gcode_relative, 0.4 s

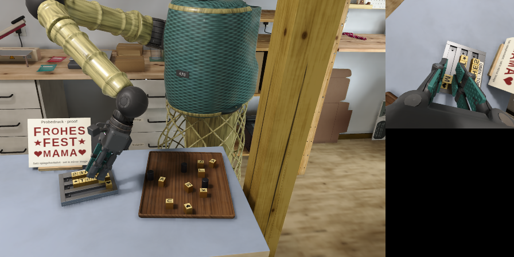R 752 35 924, 40 -30 -87, -62 -79 -1, 21. Base. Camera 1269 607 1460, -79 -40 -47, -48 88 4

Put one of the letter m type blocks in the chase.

G91 G1 X0.6 Y0.1 Z-1.5 A0.1 B0.1 C-0.4 S0.2
